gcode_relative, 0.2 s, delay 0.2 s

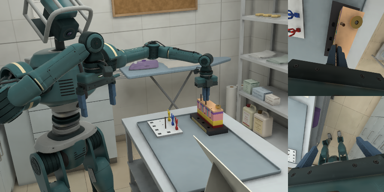R 396 -128 1229, 0 0 -100, 0 -100 0, 110. L 353 626 1012, 0 0 -100, 57 82 0, 4. Base. Camera 1110 -698 1573, -63 70 -33, 75 65 -6

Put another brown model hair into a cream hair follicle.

T2 G91 G1 X0.0 Y0.0 Z0.0 A0.0 B0.0 C0.0 S0.4
